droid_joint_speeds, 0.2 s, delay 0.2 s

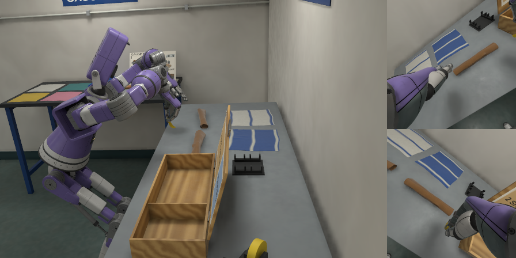R joints 141 37 -85 110 -85 96 -106, 455 -73 1062, -34 0 -94, 94 0 -34, 0, tips 16 42 125, 21 52 126, 4 44 124, -13 47 122. L joints 152 60 -90 122 102 -97 62, 405 199 1083, -34 1 -94, -94 0 34, 30, tips 55 -104 75, 27 -143 97, 4 -154 102, -17 -145 98. Torso joints 363. Base. Camera 748 -1644 1628, -11 92 -37, 99 9 -6

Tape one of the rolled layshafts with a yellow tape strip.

[0.00, 0.00, 0.00, 0.00, 0.00, 0.00, 0.00, 1.00, 0.000, 0.000, 0.000, 0.000, 0.000, 0.000, 0.000, 0.000, 0.000, 0.000, 0.000, 0.000, 0.00, 0.00, 0.00, 0.00, 0.00, 0.00, 0.00, 0.69, 0.000, 0.000, 0.000, 0.000, 0.000, 0.000, 0.000, 0.000, 0.000, 0.000, 0.000, 0.000, 0.000, -0.012, 0.077, 0.00]
